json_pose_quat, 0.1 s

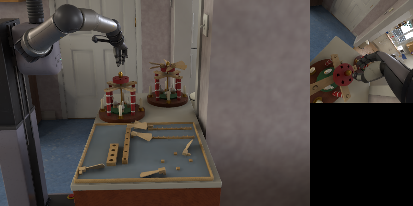R 393 34 257, 0 2 -100, 30 95 2, 24, tips 13 21 105, 20 58 106, 5 58 105, -8 34 56. Base. Camera 503 -1403 598, 3 94 -35, 100 -4 -1
{"arm": {"position": [0.393, 0.034, 0.257], "rotation": [0.000, 0.153, 0.988, 0.009], "gripper": 0.024, "thumb": [0.013, 0.021, 0.105], "index": [0.020, 0.058, 0.106], "middle": [0.005, 0.058, 0.105], "ring": [-0.008, 0.034, 0.056]}, "base": [0.000, 0.000, 0.000]}

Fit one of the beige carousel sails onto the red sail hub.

{"arm": {"position": [0.393, 0.036, 0.257], "index": [0.020, 0.057, 0.106]}, "base": [0.000, -0.005, 0.000]}
